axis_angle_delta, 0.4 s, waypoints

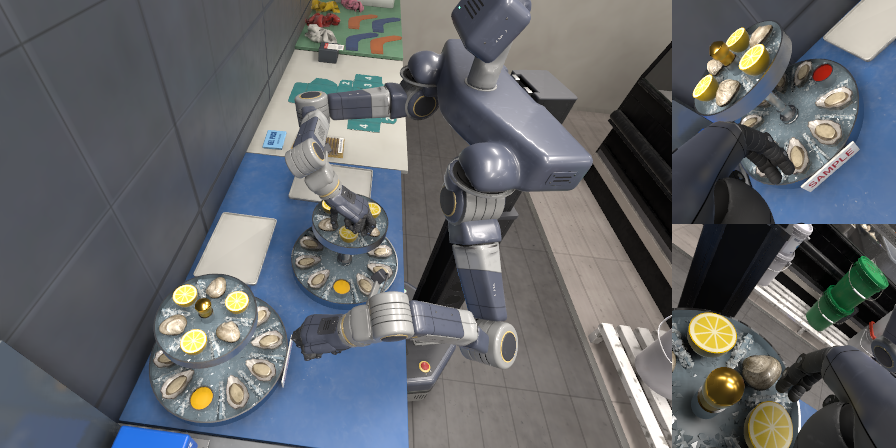R 300 102 237, 0 0 -100, -97 25 0, 58, tips 15 10 124, 24 84 126, 6 84 126, -10 40 66, -21 39 60. L 394 389 187, 0 0 -100, -94 34 0, 43, tips 14 -18 124, 24 -76 125, 6 -76 126, -10 -40 66, -21 -39 59. Base. Camera 442 713 910, -12 -67 -73, -99 10 6

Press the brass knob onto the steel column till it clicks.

right position: 0.0 0.0 -1.4; rotation: 0.89 -0.19 -0.41 0.1; gripper: 4.8; thumb: 0.0 0.5 0.0; index: 0.0 -0.5 0.0; middle: 0.0 -0.6 0.0; little: 0.0 0.0 0.0
left position: 0.0 0.0 0.0; gripper: 4.3; thumb: 0.0 -0.1 0.0; index: 0.0 0.0 0.0; middle: 0.0 0.0 0.0; ring: 0.0 0.0 0.0; little: 0.0 0.0 0.0
base: 0.0 0.0 0.0
